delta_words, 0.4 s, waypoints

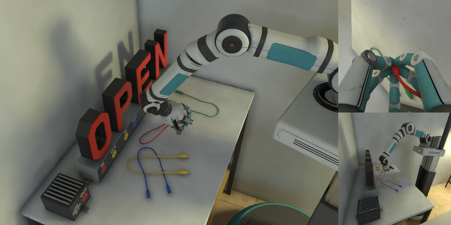R 74 1053 1034, 56 75 34, -72 24 65, 8, tips 0 -13 143, 13 -5 143, 6 10 142, -6 8 142, -11 -4 142. Base. Camera 1117, 0 70 72, 100 0 0

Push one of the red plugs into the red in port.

R left 17 up 28 near 23 tipnear 5 ccw 12 tipleft 5 close 8t500508495i487505491m495491494r507491492l511505492 B500500500
